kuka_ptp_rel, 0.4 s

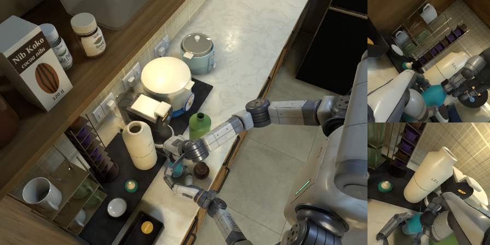R joints 54 5 -72 79 15 -91 82, 505 25 149, 1 -1 -100, 95 -30 1, 27, tips 13 25 124, 21 68 125, 4 67 125, -12 61 122, -28 62 109. L joints 8 13 -48 63 68 42 48, 494 35 93, 71 -70 1, -70 -71 0, 41, tips 15 -19 124, 20 -74 125, 4 -75 126, -12 -74 122, -28 -69 109. Torso joints 751. Camera 237 386 1087, 28 -46 -84, -87 -49 -2

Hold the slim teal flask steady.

R: PTP_REL {A1 6.80, A2 -12.02, A3 -4.62, A4 -20.67, A5 7.33, A6 -9.52, A7 24.66}
R: GRIP(13.3)
R: SET_thumb({thumb_x -5.5, thumb_y -30.7, thumb_z 13.9})
R: SET_index({index_x 0.9, index_y 20.1, index_z 8.0})
R: SET_middle({middle_x -0.4, middle_y 11.4, middle_z 4.7})
L: PTP_REL {A1 0.08, A2 -0.12, A3 -0.10, A4 -0.31, A5 -0.13, A6 0.15, A7 0.15}
L: GRIP(25.8)
L: SET_index({index_x 1.2, index_y -0.5, index_z 1.0})
L: SET_ring({ring_x -0.6, ring_y 0.8, ring_z -1.0})
SET_torso({t1 0.9})
